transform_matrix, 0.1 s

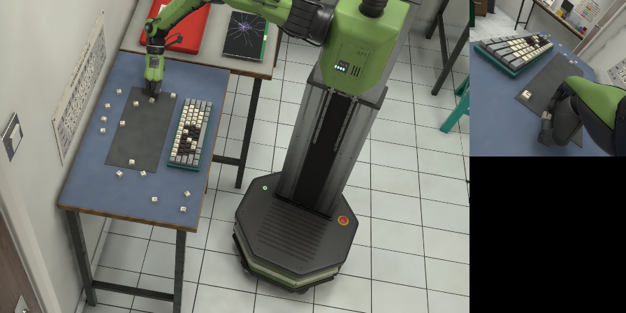R 103 -617 7, 0 2 -100, 94 35 1, 12, tips 17 27 107, 17 66 108, 7 43 74, -10 40 66. Base. Camera 1380 78 1517, -59 -17 -79, -40 91 10
matrix: -0.350 0.937 0.001 0.103 0.936 0.350 0.018 -0.617 0.016 0.007 -1.000 0.007; gripper: 0.012; thumb: 0.017 0.027 0.107; index: 0.017 0.066 0.108; middle: 0.007 0.043 0.074; ring: -0.010 0.040 0.066
base: 0.000 0.000 0.000

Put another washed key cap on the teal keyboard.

matrix: -0.350 0.937 0.005 0.103 0.937 0.350 -0.006 -0.618 -0.008 0.002 -1.000 0.001; thumb: 0.017 0.027 0.106; index: 0.017 0.063 0.107; ring: -0.010 0.041 0.065
